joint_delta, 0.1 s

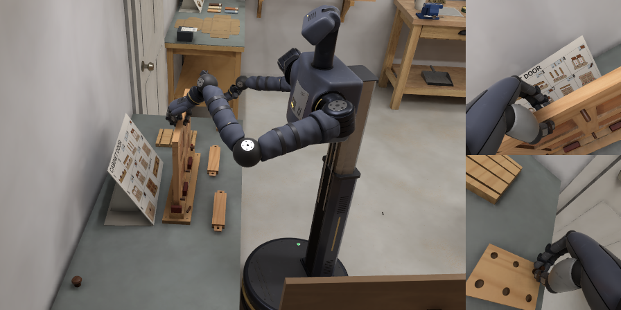R joints -39 39 42 85 63 -43 -17, 263 -661 43, -1 0 -100, 91 -41 -1, 0, tips 16 40 124, 23 54 125, 6 56 125, -10 40 60, -21 40 54. L joints 76 11 -66 94 48 -86 62, 557 -87 360, -4 -17 -99, -97 26 0, 18, tips 15 -30 124, 24 -62 126, 6 -63 126, -10 -43 56, -22 -41 51. Torso joints 792. Base. Camera 759 1440 1268, -22 -80 -56, -97 23 5

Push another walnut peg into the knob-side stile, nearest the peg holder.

R492502509512499492508500t501511496i499494498m500494497r500501497l500501498 L500501500501500500500485t501489497i499508498m500503499r500501500l500500500 B500500500
